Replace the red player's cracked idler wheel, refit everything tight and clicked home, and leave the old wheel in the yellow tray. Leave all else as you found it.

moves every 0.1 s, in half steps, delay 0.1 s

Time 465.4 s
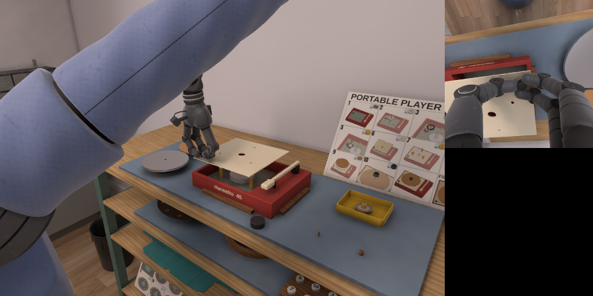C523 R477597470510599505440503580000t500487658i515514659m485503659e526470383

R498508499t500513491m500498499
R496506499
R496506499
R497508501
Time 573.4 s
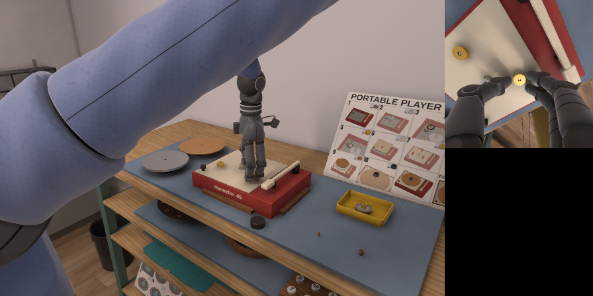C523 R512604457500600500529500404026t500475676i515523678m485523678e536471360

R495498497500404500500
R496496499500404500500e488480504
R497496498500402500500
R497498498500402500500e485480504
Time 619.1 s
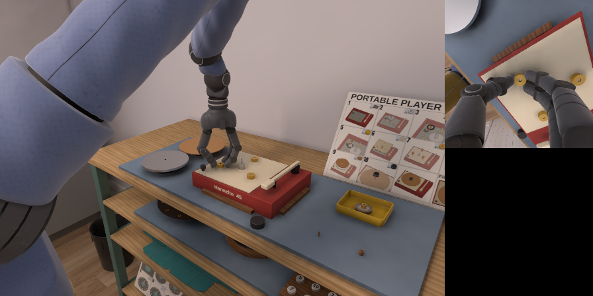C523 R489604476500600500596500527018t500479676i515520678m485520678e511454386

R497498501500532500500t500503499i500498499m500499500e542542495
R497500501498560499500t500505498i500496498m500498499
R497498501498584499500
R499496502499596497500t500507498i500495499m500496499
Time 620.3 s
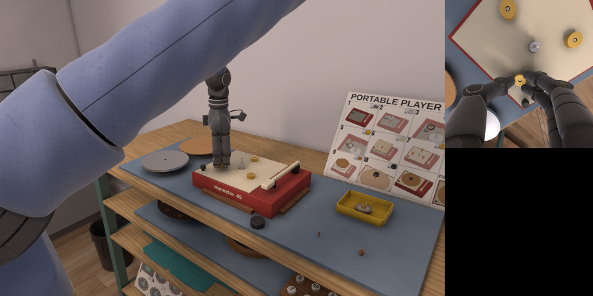C523 R489604477500600500503500400013t500481676i515517678m485515676e528473383

R499500497500600500500
R501500496498600499500
R501500496498598499500e516526501
R499500494498594499500e507510500
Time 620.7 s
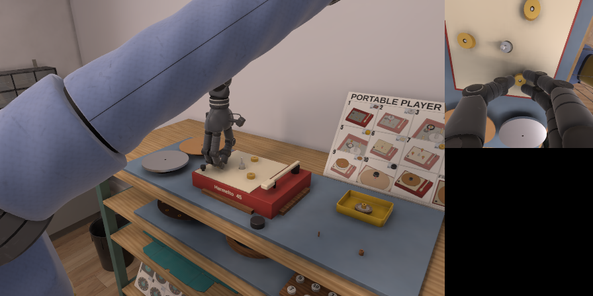C523 R490604477500600500435500424012t500481676i515516678m485515676e532479382

R498500496498590499500e504504498
R498500496498590499500
R498500496500592500500e513524499
R496500495500596500500
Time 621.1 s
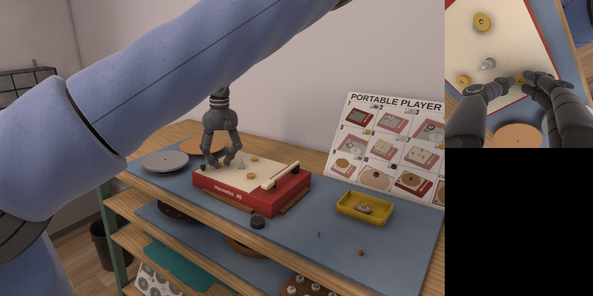C523 R490604477500600500401500483012t500482676i515517678m485516676e534481382

R496500495499598502500e514526500
R496500495497596501500
R495500497498598499500
R494500498498600499500e512526501
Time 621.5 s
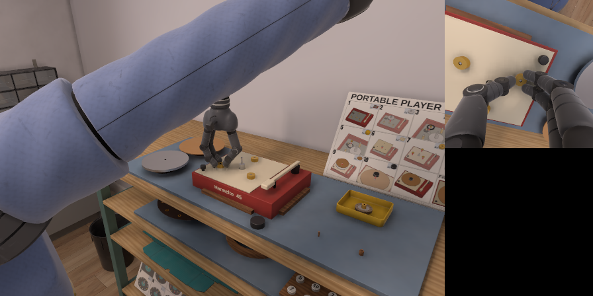C523 R490604476500600500415500553012t500483676i515517678m485517677e537486382

R494500498500598500500
R496500499500598500500e511526502
R496500499500598500500
R496500499500598500500e508520503
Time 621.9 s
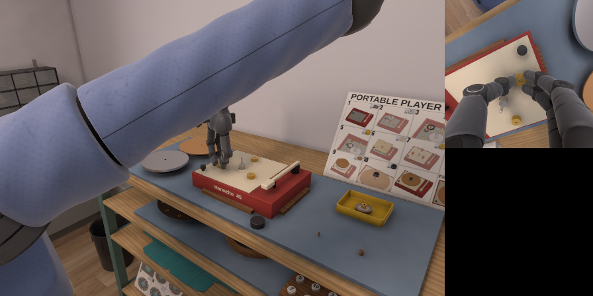C523 R490604476500600501473500596012t500483676i515517678m485517677e539491382

R497500501498598499500
R496500502498594499500
R497500501500562500500t500505498e504514501
hold
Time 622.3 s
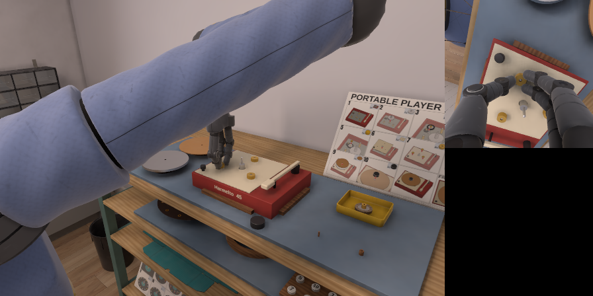C523 R489604476500600500541500591011t500483676i515517678m485516677e540495383

Rt500504499i500496499m500499500
hold
R497498501500500500500
hold
hold
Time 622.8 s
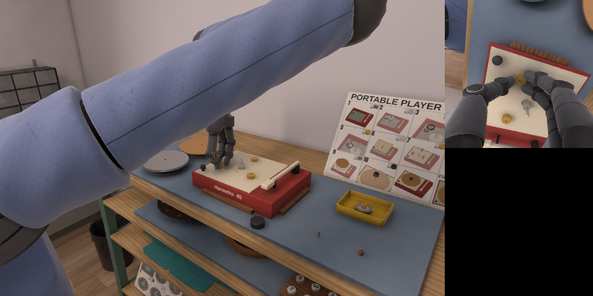C523 R489604476500600500545500589012t500482676i515517678m485516677e540495382

hold
R498498499500496500500i500497499e498494499
R500500500500488500500t500502499i500499499m500499500e489474498
R500498500500460500500t500499500i500501500m500501500e484464499
R498498499501428498500t500498500i500502500m500502500
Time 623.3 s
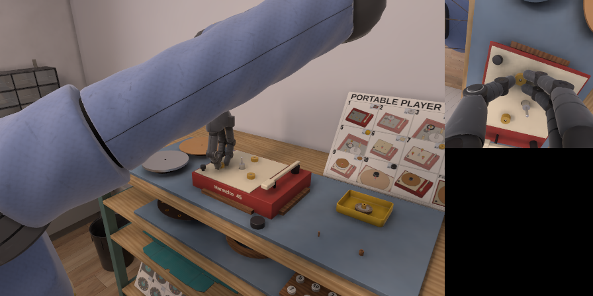C523 R489604476500600500542500591012t500482676i515517678m485516677e539492382

R498498499501410498500t500497500i500502500m500504500e491480499
R500498500500406500500t500496500i500503500m500505500
R499496502500404500500t500495500i500504500m500506501e491480499
R497496501500402500500m500504501
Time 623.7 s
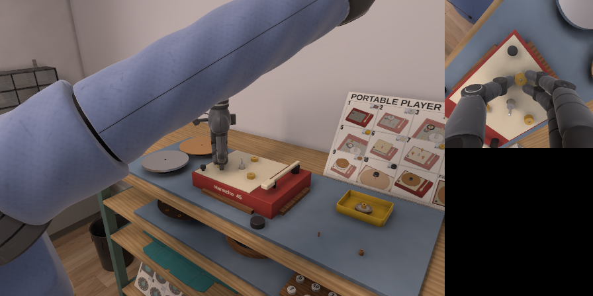C523 R490604476500600500482500598019t500479676i515521678m485519677e537487382

R498496499500402500500e488478499
R497498501502402501500
R499498502502402501500e488480499
R497498501500404500500m500501500e496494502
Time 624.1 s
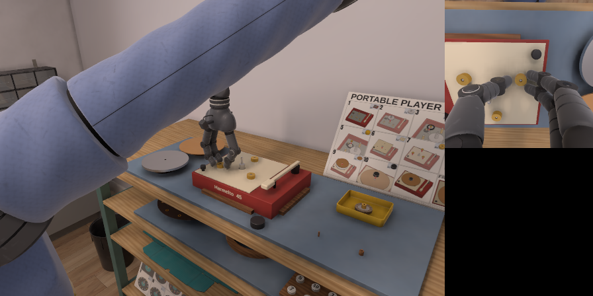C523 R490604476500600500421500562026t500475677i515524678m485522678e534482381

R497496501501410498500
R498498503501410498500
R498498503500406500500e488482504
R496496502500404500500
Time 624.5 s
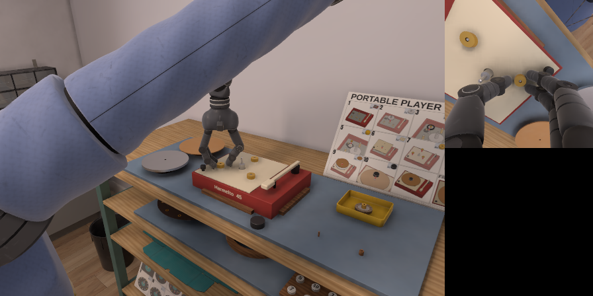C523 R490604476500600500400500497026t500475677i515524678m485523678e532479382

R496496499500404500500
R496496499502404501500e486480503
R497498501502402501500
R496498502503402499500e482476505
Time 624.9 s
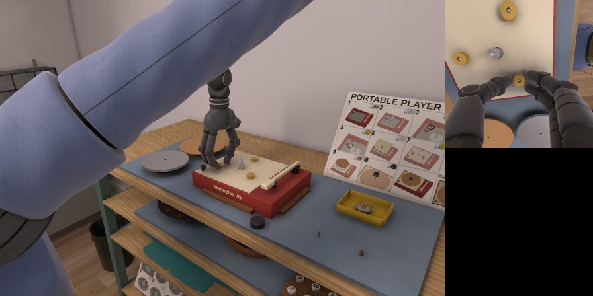C523 R490604476499600500427499432026t500475677i515524678m485523678e529474383

R496498499501404498500
R496496499500404500500
R496498499500402500500e481478504
R496498499502400501500
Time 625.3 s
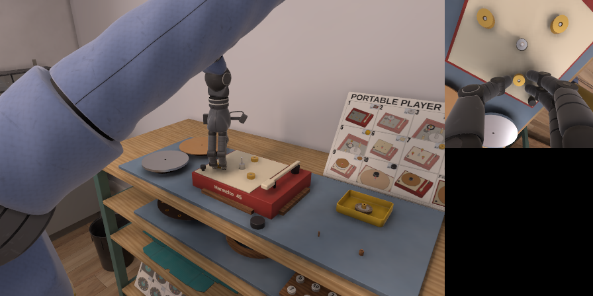C523 R490604477500600500491500400026t500475677i515524678m485523678e525468384

R494496498502400501500e478476504
R496496499500400500500
R496496499501398498500
R497498498502398501500e478476504
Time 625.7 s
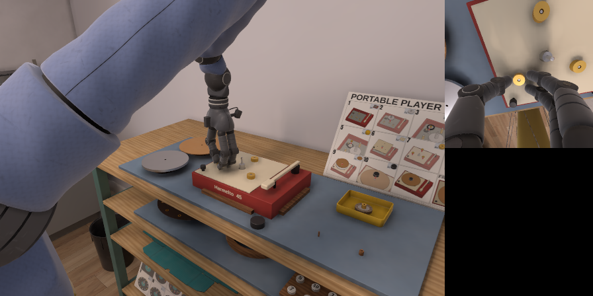C523 R489604476500600499561500421026t500475677i515524678m485523678e519462385

R497498498502398501500
R497498498500400500500
R497496498500398500500e473478508
R498496499502408501500
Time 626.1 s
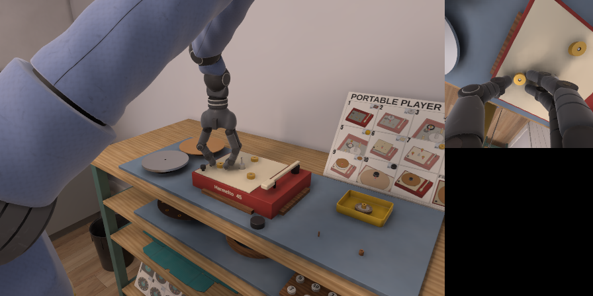C523 R489604476500600500599500485026t500475677i515524678m485523678e514456386

R497498501502446501500
R498498499500480500500
hold
hold
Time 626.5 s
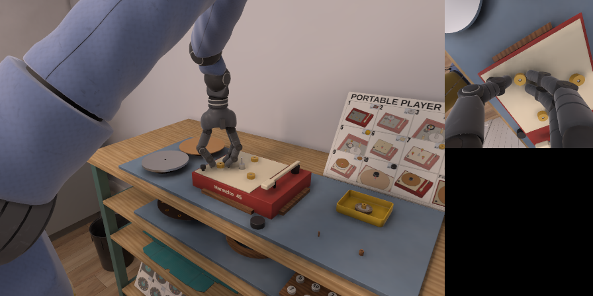C523 R489604476500600500596500529026t500475677i515524678m485523678e510453386

R496498499500502500500t500505500i500495500m500496500
R496500499501504498500e517518500
R497500501501506498500t500505500i500495500e526526498
R500500500500508500500t500504500i500496500m500496500e528528497
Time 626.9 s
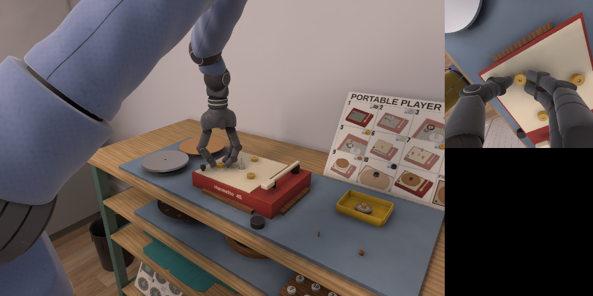C523 R489604476500600500596500528020t500478677i515521678m485521678e511454386

R497498501500516500500t500501499i500499499m500500501e534534496
R497500501500532500500t500504498i500497498m500498499e541544496
R497498501500560500500t500505498
R499498502498584499500i500497499m500498499
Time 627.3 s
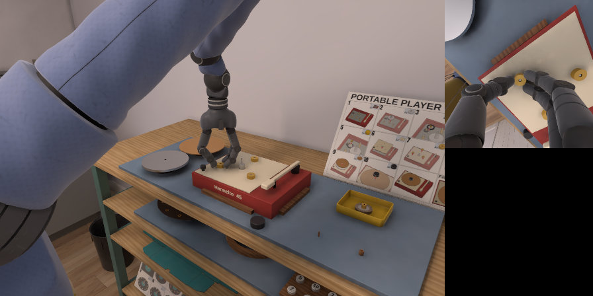C523 R489604476500600500599500515016t500480676i515519678m485519678e518461384

R499498502498596499500t500506498i500497499m500498499
R499498502498598499500i500496499
R499498502500600500500t500508497m500498499
R500498500500598500500i500496499e521528497
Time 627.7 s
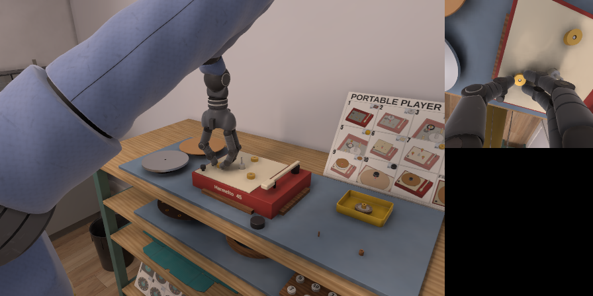C523 R489604476500600500586500450014t500480676i515518677m485516676e524468384

R500498500498598499500i500496499m500498500
R500500500498600499500t500508497
R501500498498598499500e520530499
R502500497498598499500i500496499
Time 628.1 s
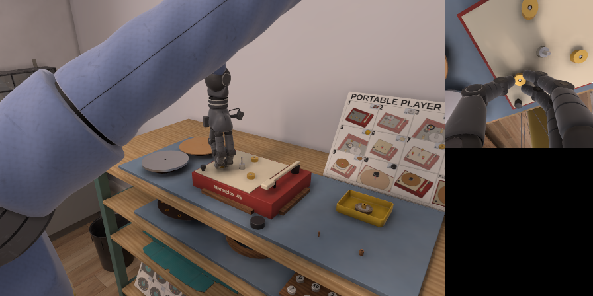C523 R489604477500600500530500405013t500481676i515517677m485515676e528474383

R499500497498598499500m500498499
R501500496498598499500t500505499i500499500m500501500e517526500
R501500496498594499500t500504499
R499500497498590499500i500500501e514524500
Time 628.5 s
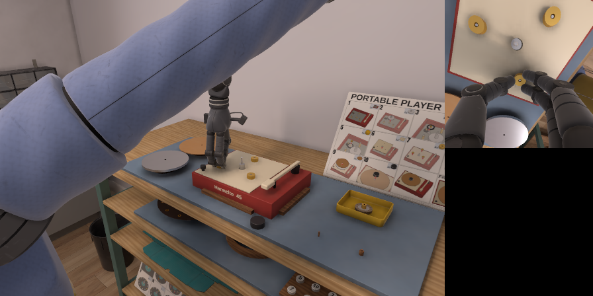C523 R490604477499600500458500409012t500481676i515516677m485515676e532479383

R498500496500590500500e506510499
R498500496498594499500
R498500496498596499500i500499500m500498500e510518499
R497502498500598500500i500498499m500497499
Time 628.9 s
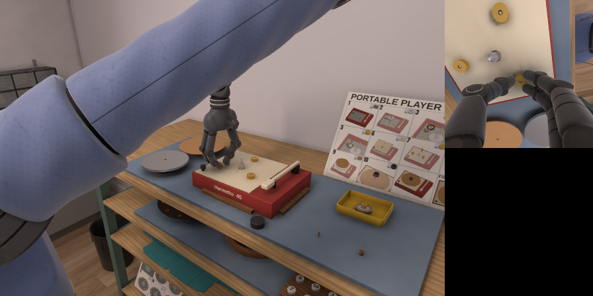C523 R490604476500600500410500456013t500482676i515516678m485518677e534481382

R497500498500598500500m500496499e513524499
R497500498497598501500
R496500499498598499500i500498499m500495499
R497500498500598500500e513526499
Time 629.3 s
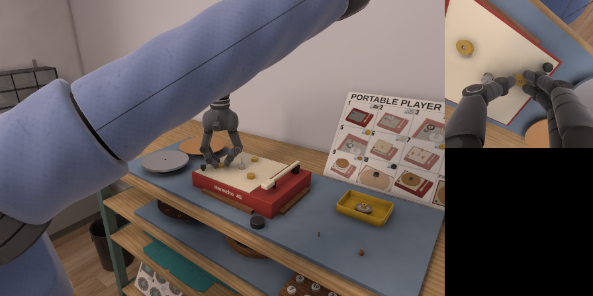C523 R490604476500600500404500528012t500483676i515516678m485518677e536486382

R497500498500598500500
R497500498500598500500
R497500501498598499500t500502500e509522504
R497500501498598499500
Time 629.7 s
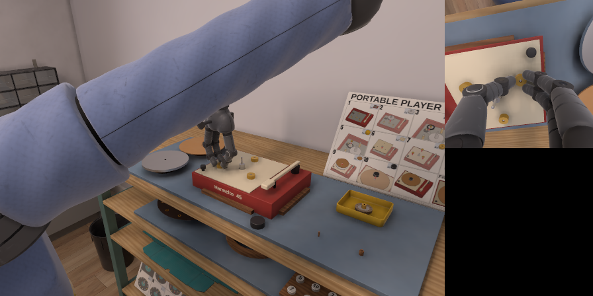C523 R490604476500600501447499585012t500483676i515516677m485518677e539491381

R497500501498598499500e508522503
R497502501500600500500t500503499
R498500499500596500500t500504499i500498500m500499500e507518500
R498500499500562500500
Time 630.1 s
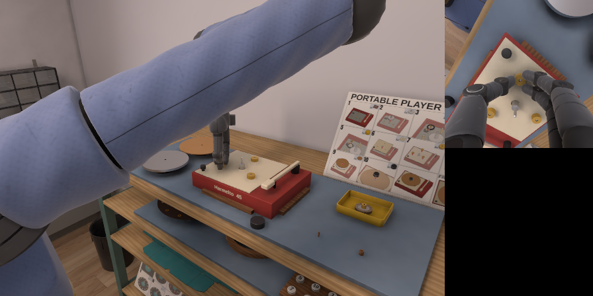C523 R489604476500600500518500598011t500482676i515516677m485516677e540495382

R497502501
R498502499498504499500
hold
hold
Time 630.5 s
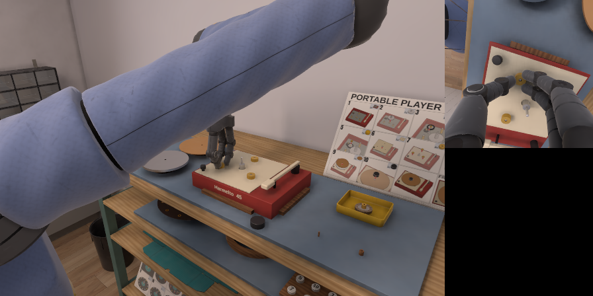C523 R489604476500600500545500590010t500483676i515515677m485516677e541496382

R498498499500500500500t500504499i500498500m500499500
hold
Ri500497500m500498500
Rt500504499
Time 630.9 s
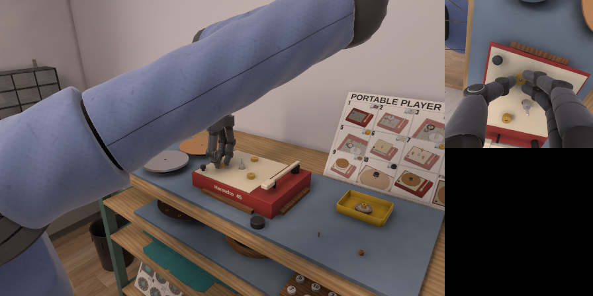C523 R489604476500600500545500589009t500484676i515515678m485515677e541496382

Ri500497499
Rt500501500i500499500m500499500
Rt500499500i500501500m500501500
Rt500498500i500502500m500503500
Rt500497500i500504500m500504500
Rt500495500i500505500m500505500
Rt500492500i500508500m500505500
Ri500508500m500504500
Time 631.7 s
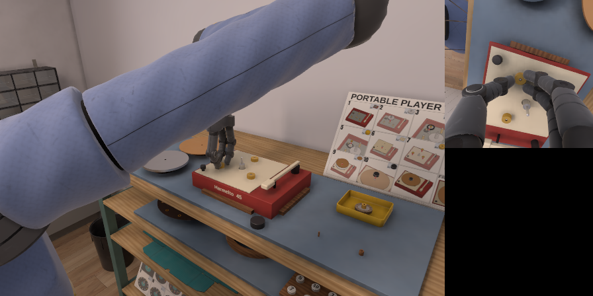C523 R489604476500600500545500589017t500480676i515519678m485519677e541496382

Rt500496500
Ri500502500m500502500
Ri500499500
hold
R497496501e496488499
